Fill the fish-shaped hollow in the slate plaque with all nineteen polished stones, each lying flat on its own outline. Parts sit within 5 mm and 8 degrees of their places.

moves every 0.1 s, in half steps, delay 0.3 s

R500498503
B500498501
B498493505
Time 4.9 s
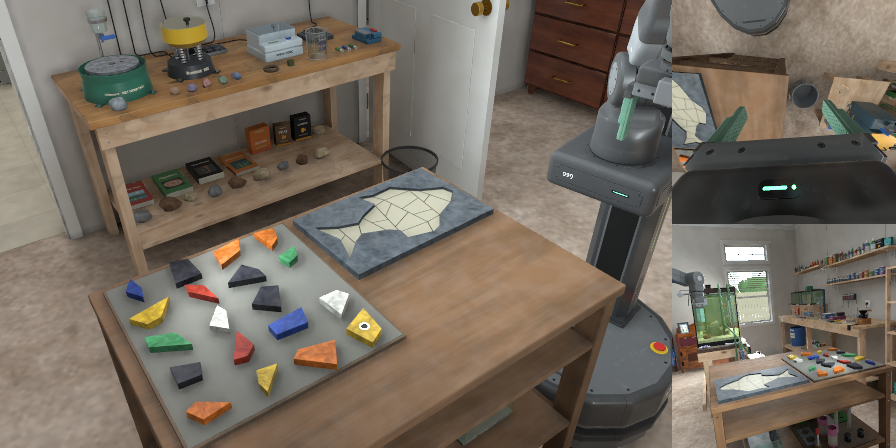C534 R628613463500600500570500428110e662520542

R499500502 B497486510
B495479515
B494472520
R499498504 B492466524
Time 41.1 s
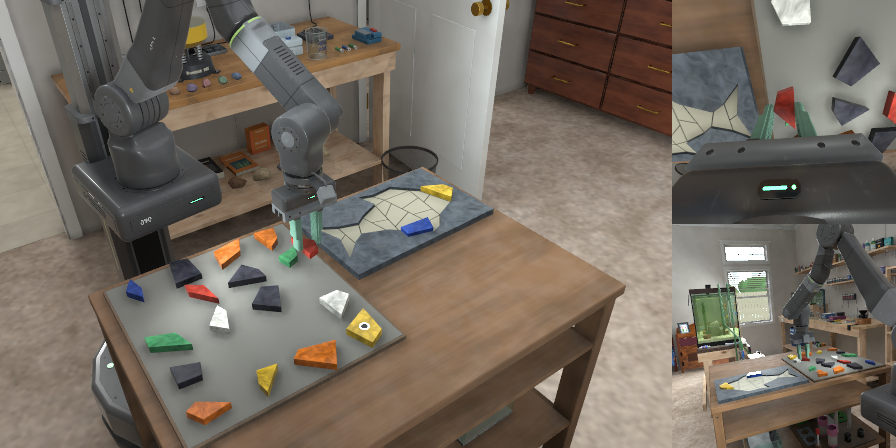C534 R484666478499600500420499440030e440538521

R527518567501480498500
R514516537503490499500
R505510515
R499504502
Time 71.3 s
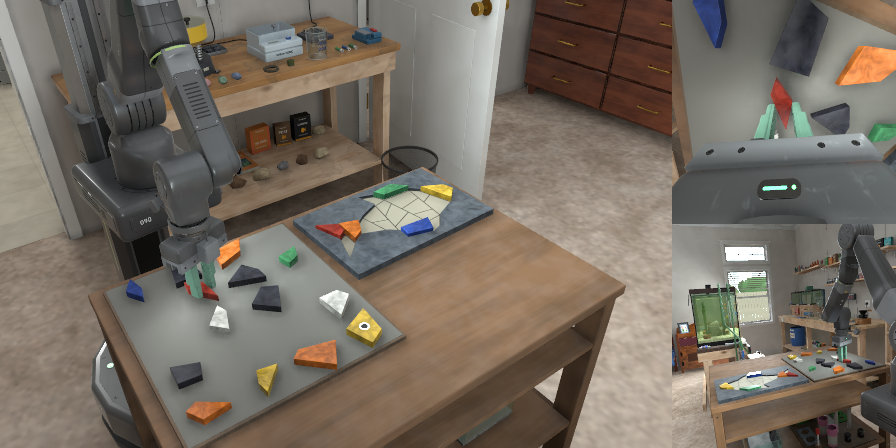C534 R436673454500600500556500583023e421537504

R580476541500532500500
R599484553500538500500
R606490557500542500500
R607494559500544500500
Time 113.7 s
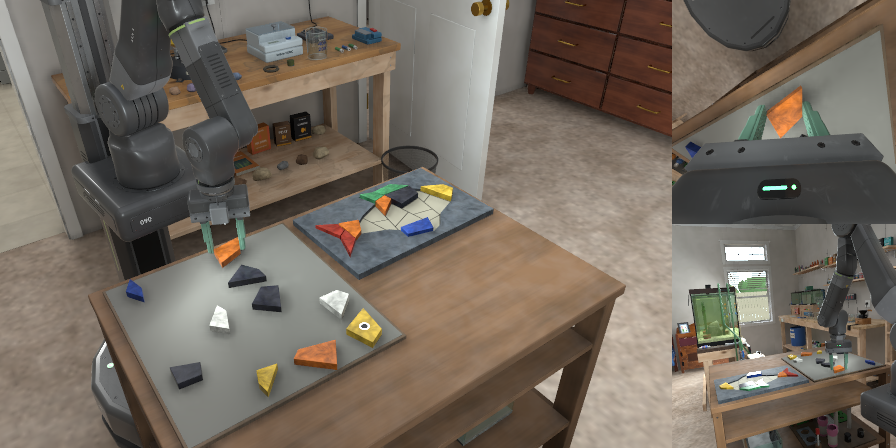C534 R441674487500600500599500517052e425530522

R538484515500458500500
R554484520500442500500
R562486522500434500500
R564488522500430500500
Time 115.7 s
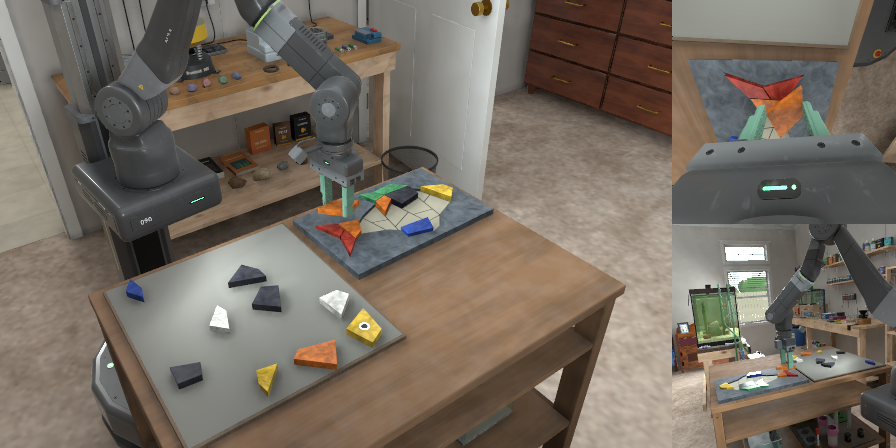C534 R501665506500600500424500565051e448539539

R562506522501430498500
R563508521501430498500
R560508521500430500500
R556508519500436500500
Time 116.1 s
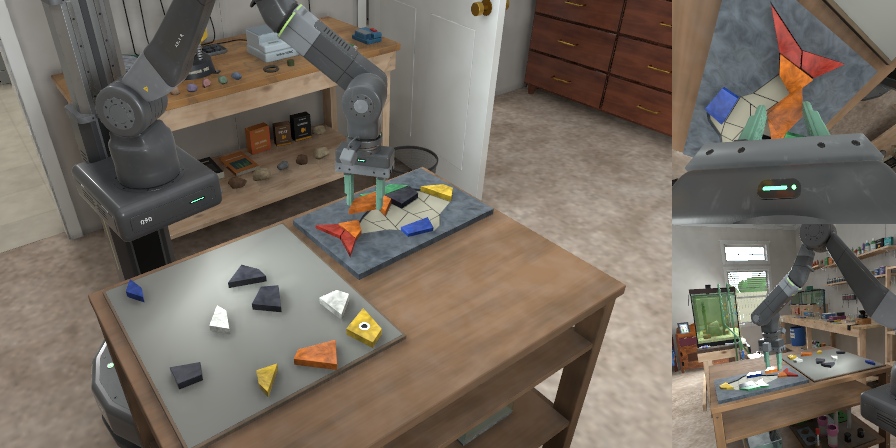C534 R513667511500600500403500524051e454543541

R543510515499450497500
R527510510501468498500
R511506505500484500500
R502504501
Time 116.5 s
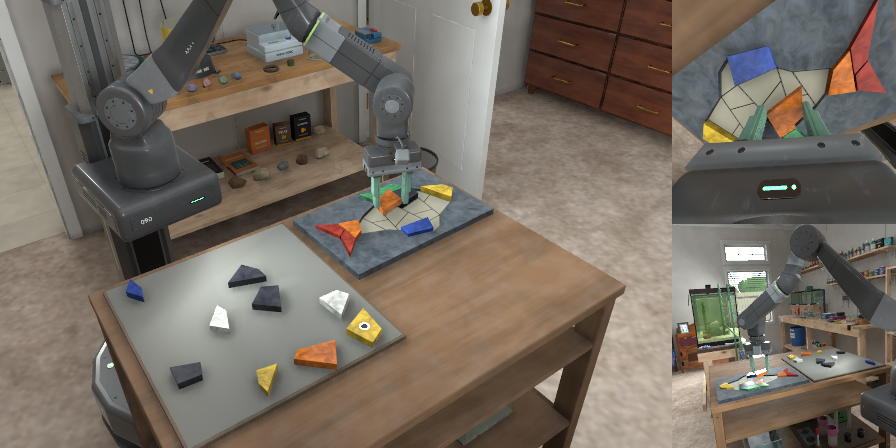C534 R527669515499600500404499473051e462550543

R497502501
hold
hold
hold
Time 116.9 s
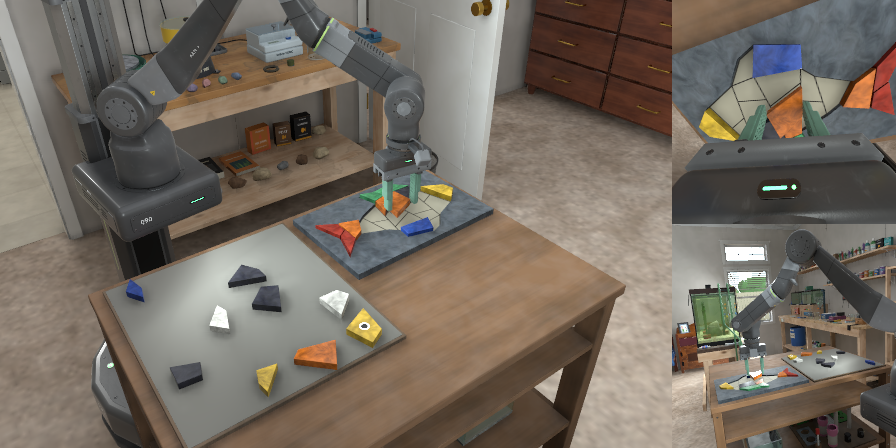C534 R531671517500600500409500458051e465553543

hold
R496496500
hold
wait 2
R497500501
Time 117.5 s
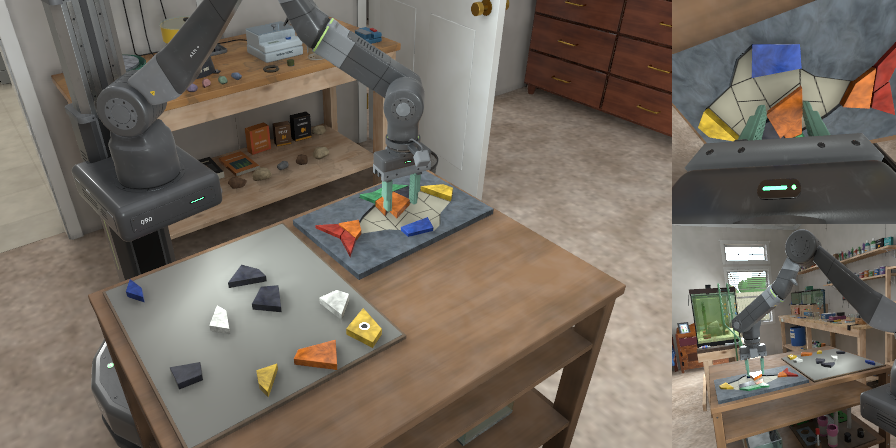C534 R530671516500600500409500458051e465553543

R494504501
R494508501
R497508501
R498508499
R498508499
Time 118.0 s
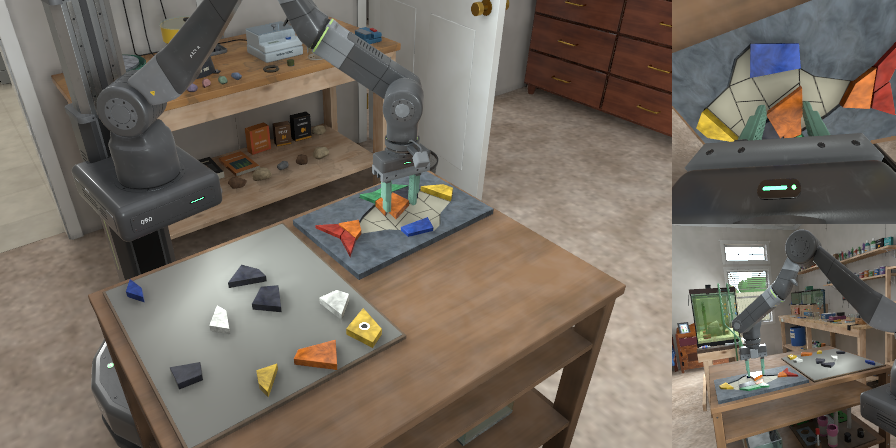C534 R530672517500600500409500458051e465553543

R497508501
R497506501
R497504501
R496504502
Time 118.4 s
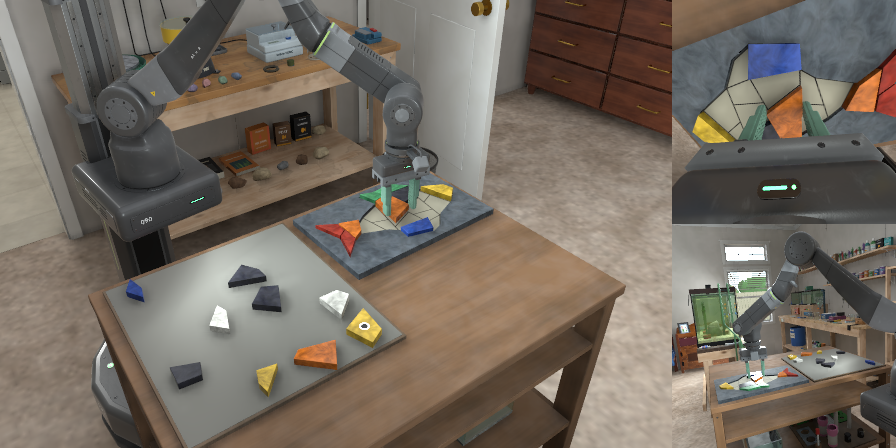C534 R530674516500600500409500458051e466554543

R495502504
R497500505
hold
R497500501
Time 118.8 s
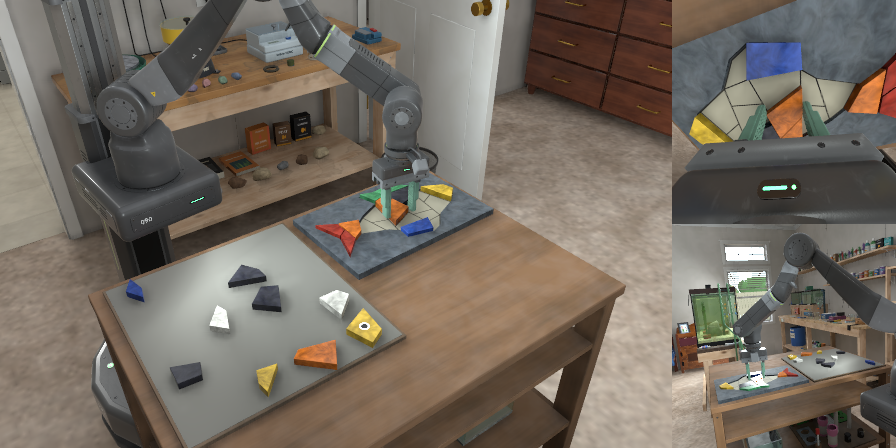C534 R530676517500600500409500458051e466555543

hold
R497498501
hold
R497498501500498500521
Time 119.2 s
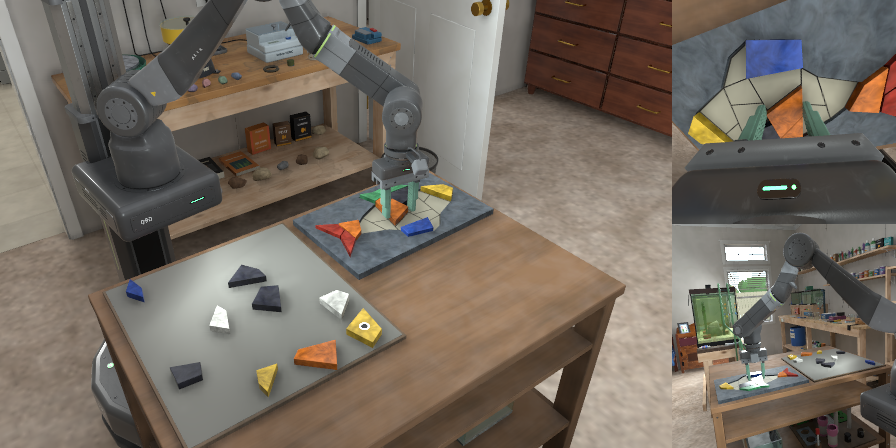C534 R530676517500600500409500458051e466555544

hold
hold
hold
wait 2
R497490501
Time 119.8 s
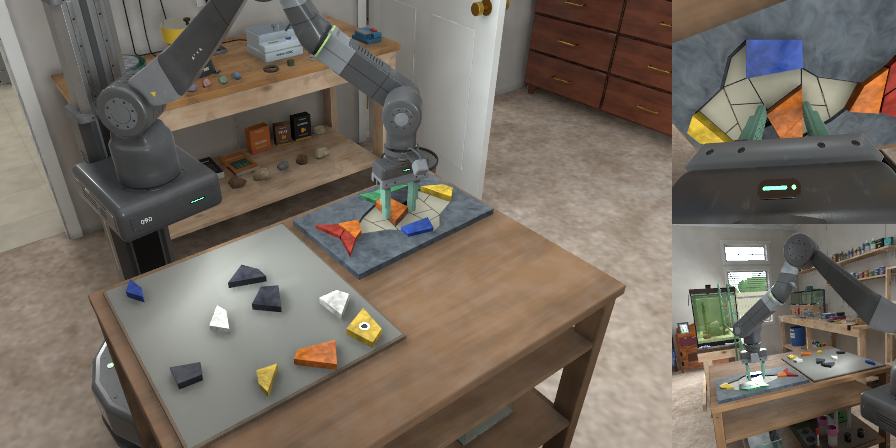C534 R530676517500600500409500458059e466555544

R497474501
R492464490501502498500
R485462471501506498500
R474466441500510500500
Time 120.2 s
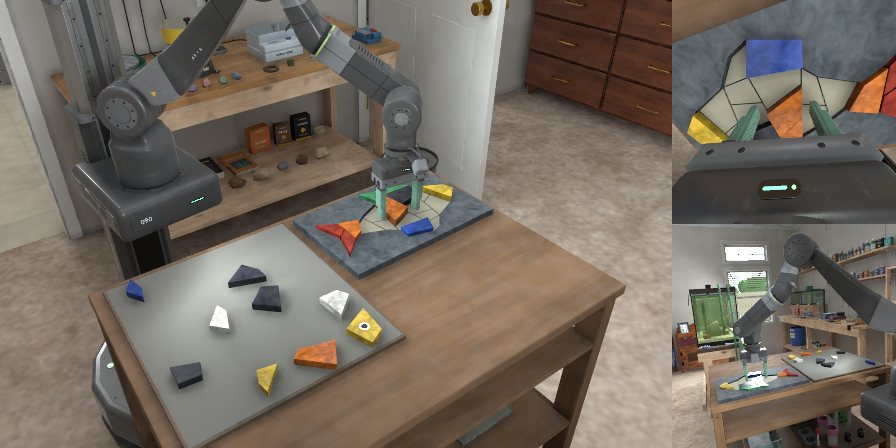C534 R530676517500600500409500458072e466555544

R462470410500514500500
R454474390500516500500
R449480382500518500500
R450486381500518500500
